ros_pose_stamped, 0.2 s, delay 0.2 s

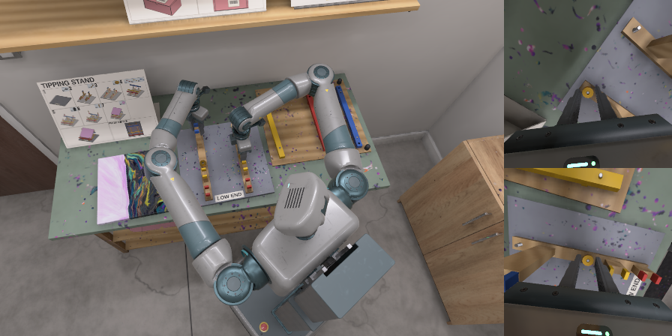R 495 -125 52, 0 0 -100, -92 40 1, 35. L 724 -52 52, 0 0 -100, -95 -30 0, 34. Base. Camera -43 283 1228, 35 -30 -89, -63 -77 1
right_pose: {position: {x: 0.4948, y: -0.1249, z: 0.0522}, orientation: {x: 0.550, y: -0.835, z: -0.003, w: 0.001}}
right_gripper: {position: 0.0345}
left_pose: {position: {x: 0.7236, y: -0.0524, z: 0.0516}, orientation: {x: -0.806, y: 0.592, z: 0.001, w: 0.001}}
left_gripper: {position: 0.0345}
base: {forward: 0.0000, left: 0.0000, turn_left: 0.000}

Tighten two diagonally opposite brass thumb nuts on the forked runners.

right_pose: {position: {x: 0.4949, y: -0.1249, z: 0.0524}, orientation: {x: 0.571, y: -0.821, z: -0.003, w: 0.000}}
left_pose: {position: {x: 0.7235, y: -0.0522, z: 0.0514}, orientation: {x: -0.821, y: 0.571, z: -0.001, w: -0.001}}
